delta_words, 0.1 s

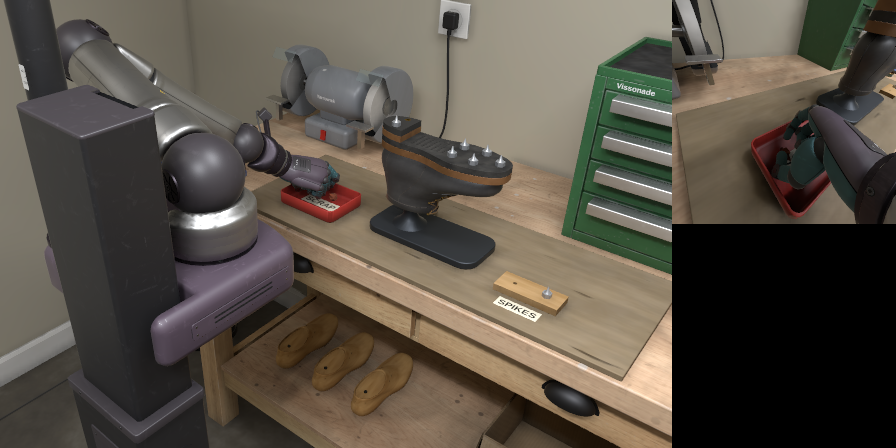R -34 699 1313, 15 87 48, 99 -13 -6, 11, tips 17 28 106, 18 63 108, 7 45 63, -10 43 56, -22 42 51. Base. Camera 727, 1 51 86, 100 -1 0

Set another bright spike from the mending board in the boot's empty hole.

R right 2 up 49 near 2 tipaway 1 cw 2 open 4t500498500i499506499m500498507r500499504l500499504
